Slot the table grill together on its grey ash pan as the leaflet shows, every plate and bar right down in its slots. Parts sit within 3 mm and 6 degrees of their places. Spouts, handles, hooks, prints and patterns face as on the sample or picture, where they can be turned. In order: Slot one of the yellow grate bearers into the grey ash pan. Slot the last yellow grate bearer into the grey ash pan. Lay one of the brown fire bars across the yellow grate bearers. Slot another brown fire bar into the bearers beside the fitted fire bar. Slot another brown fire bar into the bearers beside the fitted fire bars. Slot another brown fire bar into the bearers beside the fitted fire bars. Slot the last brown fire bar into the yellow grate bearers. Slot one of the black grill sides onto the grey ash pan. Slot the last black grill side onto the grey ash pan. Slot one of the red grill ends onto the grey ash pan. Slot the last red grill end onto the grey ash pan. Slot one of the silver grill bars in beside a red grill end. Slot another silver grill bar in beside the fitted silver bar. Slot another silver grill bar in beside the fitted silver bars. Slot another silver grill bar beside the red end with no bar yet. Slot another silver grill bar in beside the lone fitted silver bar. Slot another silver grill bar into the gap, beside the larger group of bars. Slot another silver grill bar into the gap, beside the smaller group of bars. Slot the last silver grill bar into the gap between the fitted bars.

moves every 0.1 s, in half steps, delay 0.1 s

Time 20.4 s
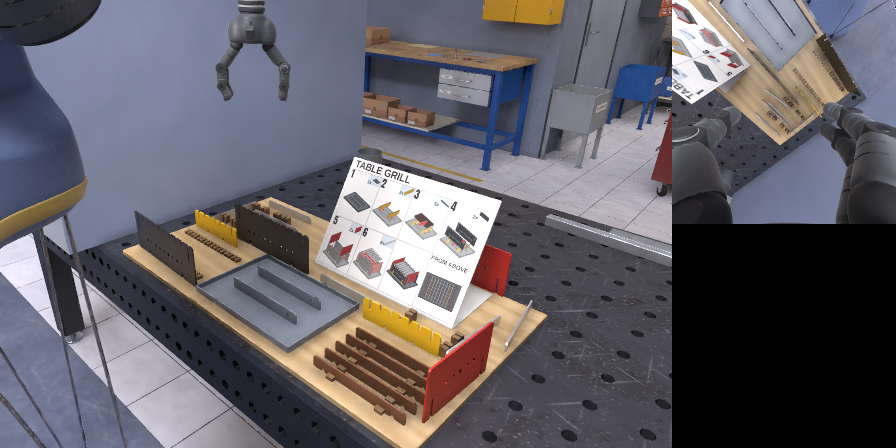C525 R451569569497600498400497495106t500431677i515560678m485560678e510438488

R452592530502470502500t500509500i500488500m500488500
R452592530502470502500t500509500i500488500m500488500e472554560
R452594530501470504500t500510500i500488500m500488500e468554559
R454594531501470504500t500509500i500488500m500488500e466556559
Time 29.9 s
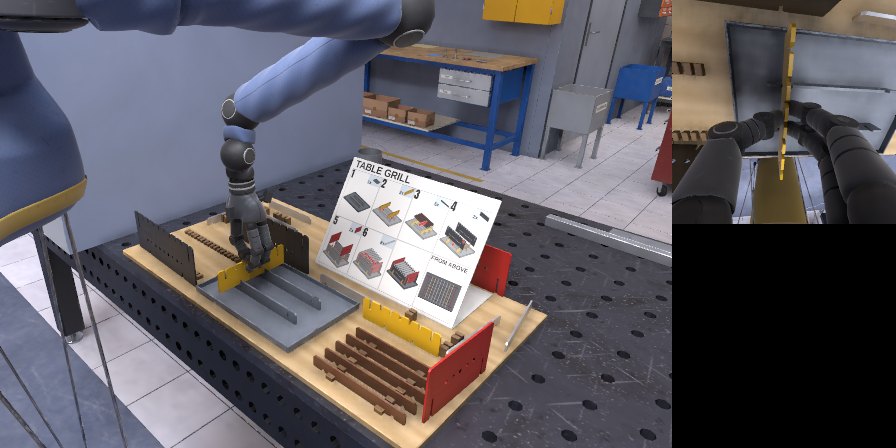C525 R452659523508599493574490433000t500490676i515510678m485510678e526514490

R498522500
R498514500
R496506497
hold
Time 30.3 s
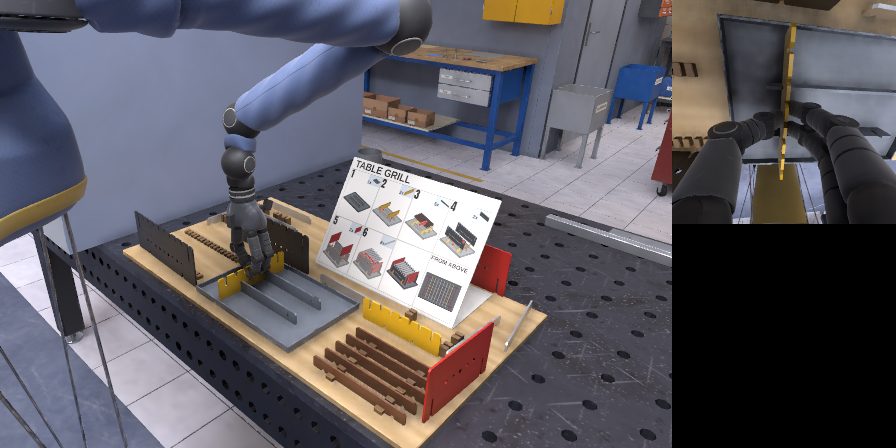C525 R452663523508599493574489433000t500490676i515510678m485510678e525517491

hold
R498502500
hold
Rt500521489i500481491m500481491
R498504500t500507497i500493498m500493498
Rt500499500i500501500m500501500
Rt500498500i500502500m500502500
Rt500497500i500503500m500503500
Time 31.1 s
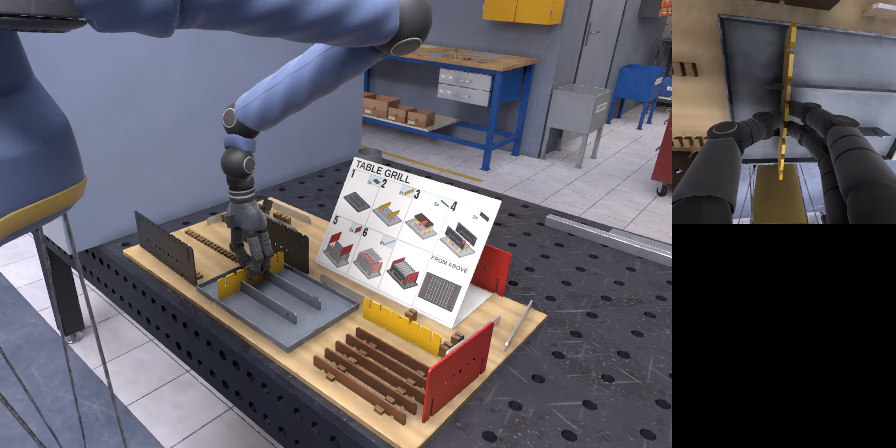C525 R452663523508599493574490433000t500489676i515511678m485510678e525517491

R498500498t500496500i500504500m500504500
R498494498
R498476500m500503500
R498458498500502498500t500498500
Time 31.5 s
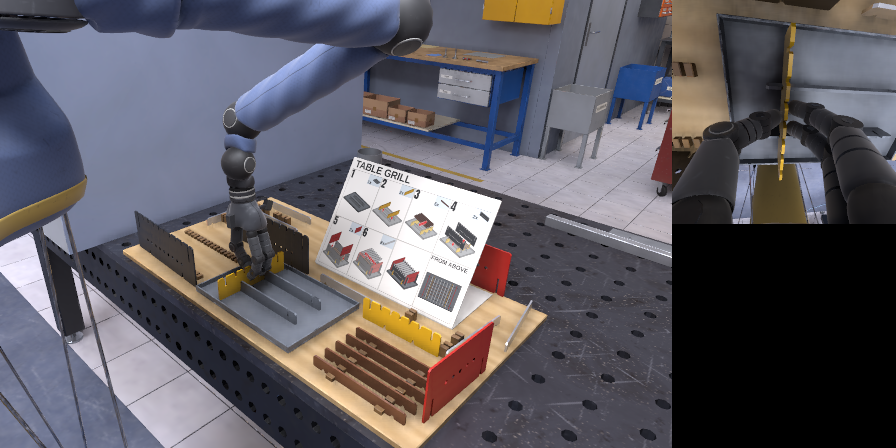C525 R452663523508599493574490433007t500485676i515515678m485514678e526517491

R510444491500508498500i500501500
R525440484500514500500e531452461
R552462470500528500500e548460433
R578486458500542500500
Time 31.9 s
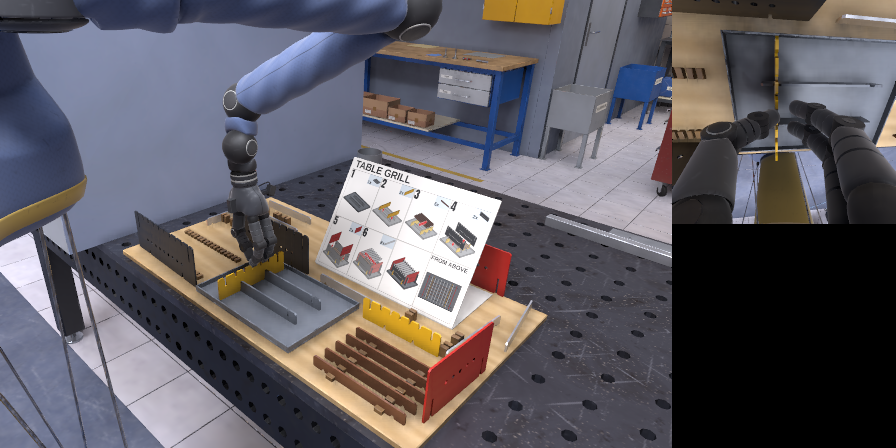C525 R455652522508599493569490429010t500483676i515516678m485516678e530509486

R592500451498548500500
R594504449500550502500t500499501
R593502451500550500500e551490381
R593502451500550500500e540490385
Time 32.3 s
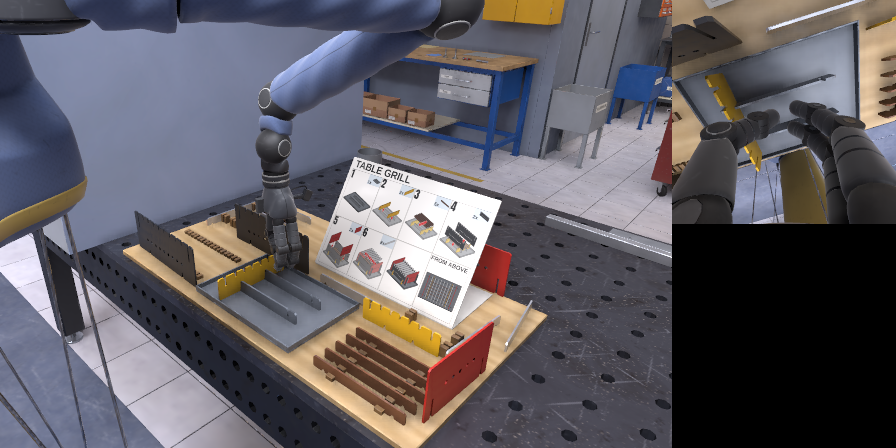C525 R474650511504599491541490409011t500483676i515516678m485516678e542507463

R590502450500548500500e536492380
R592502449500548498500e530494381
R594502449502550498500e523502378
R592504451502550500500e518516371
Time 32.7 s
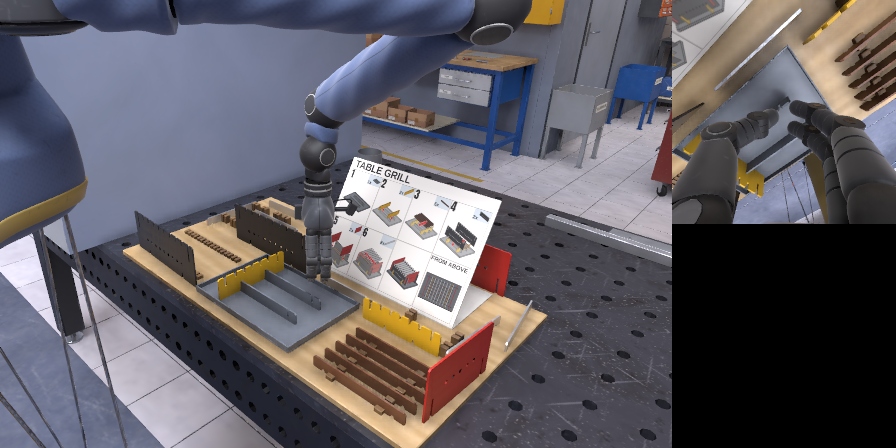C525 R496650500500600490504490401012t500482677i515516678m485516678e550506437

R592502449500548500500e510518380
R596500449500548498500e506500392
R592502451500548498500e502494407
R589502454500548498500e498498415
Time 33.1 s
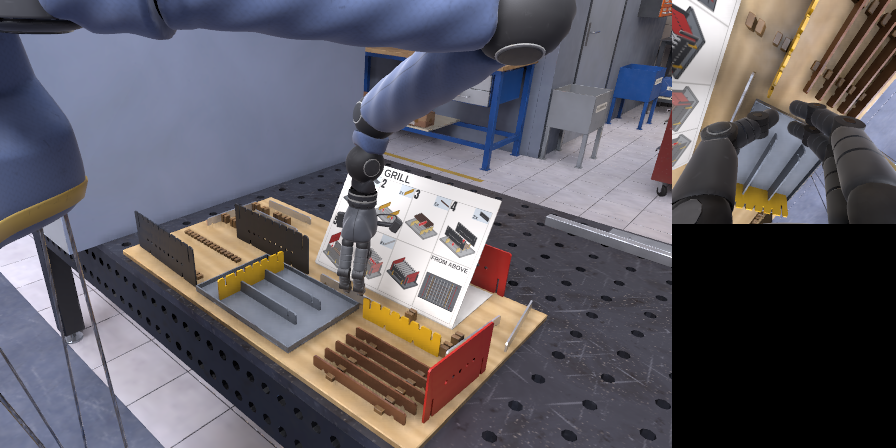C525 R517651488496600492466491406012t500482677i515516678m485516678e552508411

R576502458500542498500e496498428
R563504466500534498500e497498449
R539512476500522498500
R520520487500510498500
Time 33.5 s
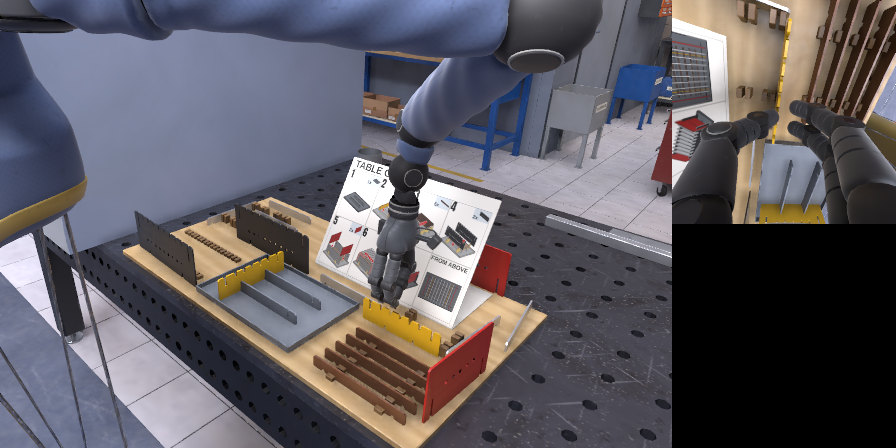C525 R535651479494600493438491422012t500482677i515516678m485516678e551507396

R507518495500504500500
R500512500
R496506499500500498500
hold
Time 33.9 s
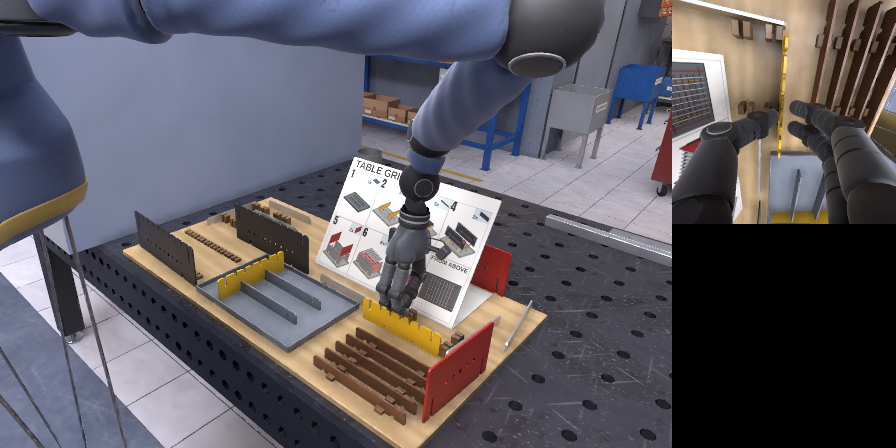C525 R538655478494600493434491426012t500482677i515516678m485516678e551508395

hold
R498500500
hold
hold
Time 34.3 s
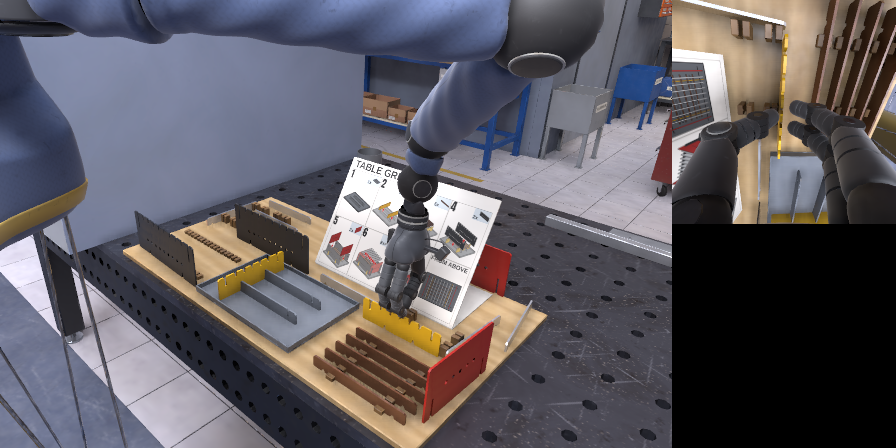C525 R538655477495600494434492426012t500482677i515516678m485516678e551508395

hold
hold
R498516498
R498532498
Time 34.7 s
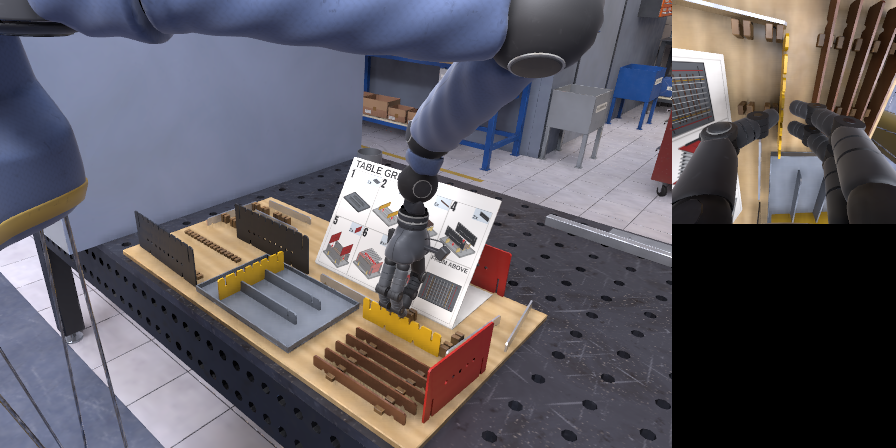C525 R538656478495600494434492425012t500482677i515516678m485516678e551508395

R498536500
R498532500500500500500
R498524498
R496510499
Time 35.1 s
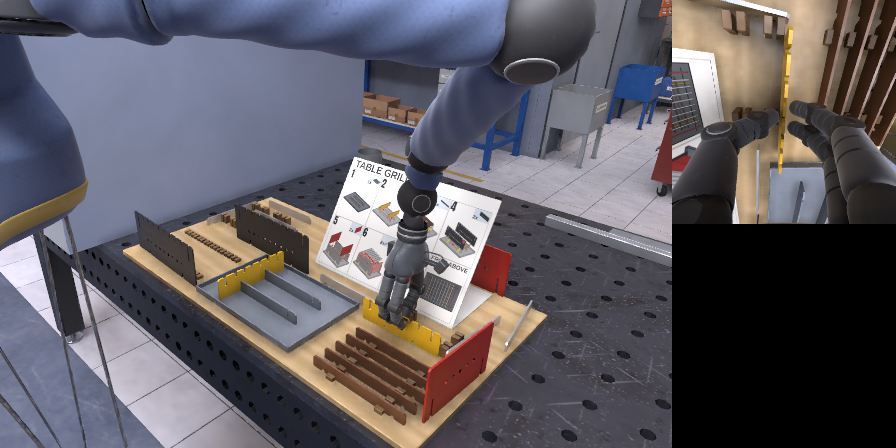C525 R538663477494600493434491425012t500482677i515516678m485516678e551511398

R496502499
hold
hold
R498502498t500506500i500495500m500495500
hold
